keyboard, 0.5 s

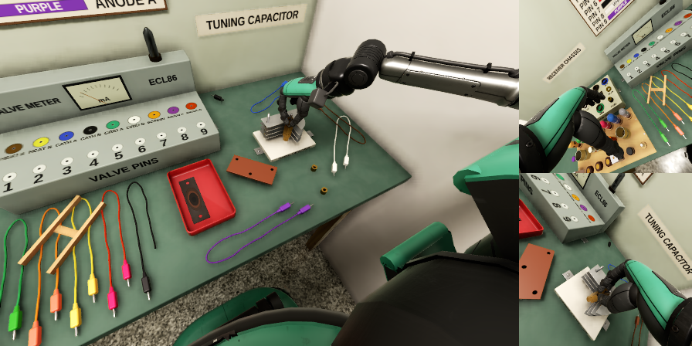R 104 369 433, 0 100 7, -74 -5 67, 4, tips 15 36 124, 23 50 124, 7 61 126, -11 43 56, -22 42 51. L -454 189 -25, 0 100 0, 46 0 -89, 96, tips 15 12 123, 21 -106 124, 4 -106 125, -13 -107 122, -28 -104 102. Base. Head -28 47. Camera 1261, 6 81 58, 100 -7 0

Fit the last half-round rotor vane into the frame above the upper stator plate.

R> f6 x4
